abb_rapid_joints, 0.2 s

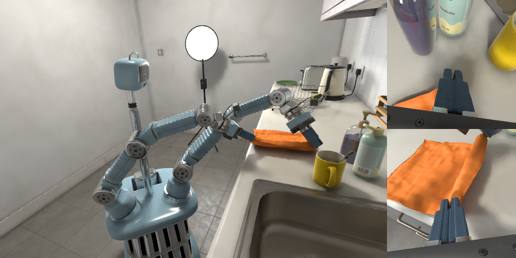R joints -66 51 -2 41 4 49 164, 364 430 964, 24 82 -52, 97 -24 6, 3. L joints 66 20 65 45 -37 71 166, 529 607 964, 69 22 -69, 24 -97 -6, 3. Torso joints 253. Camera 1012 -50 1350, -87 30 -39, 36 93 -7
T_ROB_R: MoveAbsJ [-66.4,51.2,-1.7,40.6,3.6,48.6,163.9], vmax, fine, tool0;
T_ROB_R: g_MoveTo 3.2;
T_ROB_L: MoveAbsJ [66.2,20.0,65.2,44.8,-37.0,71.3,166.4], vmax, fine, tool0;
T_ROB_L: g_MoveTo 3.2;
Set_torso [252.7];

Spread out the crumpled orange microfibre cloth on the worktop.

T_ROB_R: MoveAbsJ [-67.2,51.2,1.2,39.8,3.6,44.9,156.4], vmax, fine, tool0;
T_ROB_R: g_MoveTo 4.0;
T_ROB_L: MoveAbsJ [70.8,17.8,66.9,43.6,-35.1,70.5,158.0], vmax, fine, tool0;
T_ROB_L: g_MoveTo 4.0;
